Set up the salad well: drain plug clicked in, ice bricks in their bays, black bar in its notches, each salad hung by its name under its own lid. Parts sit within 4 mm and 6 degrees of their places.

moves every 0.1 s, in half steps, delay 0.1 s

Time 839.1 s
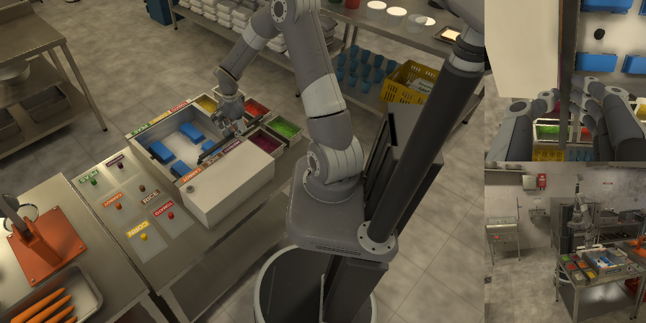C549 R480734500501600499431501573015t500480675i530519678m500519677r470519678e530591457

R377518531
R377520531
R379522529
R392522527e440576515
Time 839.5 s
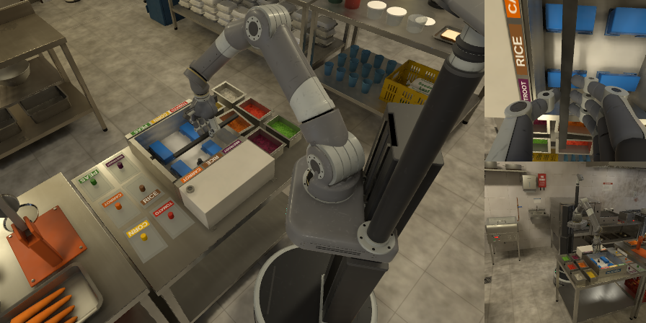C549 R452738506501600499431501573015t500480676i530519678m500519677r470519678e513606462

R408520523
R435514518
R456508511
R477504505
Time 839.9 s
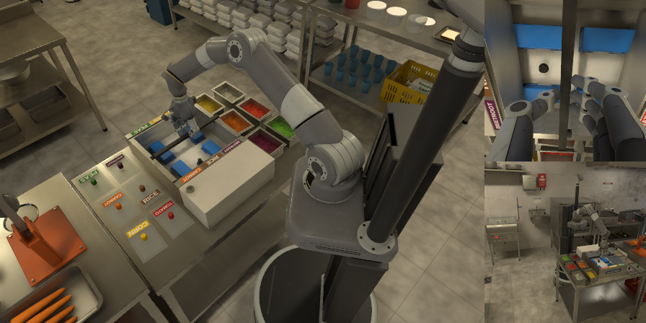C549 R432742511501600499431501573015t500480676i530519678m500519677r470519678e501621464

R492502503
R498500502
hold
hold
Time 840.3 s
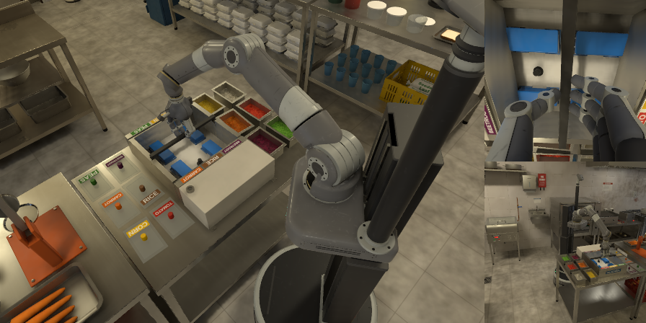C549 R428743512500600500431500573015t500480676i530519678m500519677r470519678e499624464

hold
hold
R501506504
R503512506
R506512503
